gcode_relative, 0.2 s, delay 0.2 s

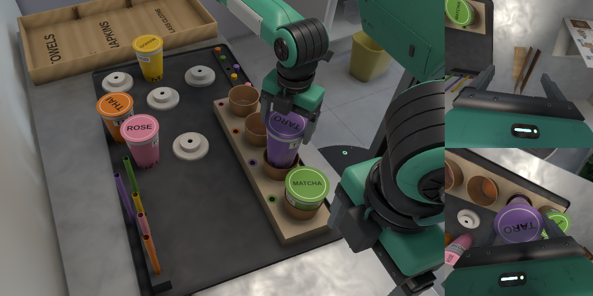R 448 105 940, 0 0 -100, -55 83 0, 90. L 547 453 1097, 0 -1 -100, 1 100 -1, 99. Camera 764 569 1516, -22 -61 -76, -94 35 -1

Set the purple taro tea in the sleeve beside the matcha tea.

T1 G91 G1 X-0.5 Y-0.3 Z-21.9 A0.0 B0.0 C0.0 S84.8
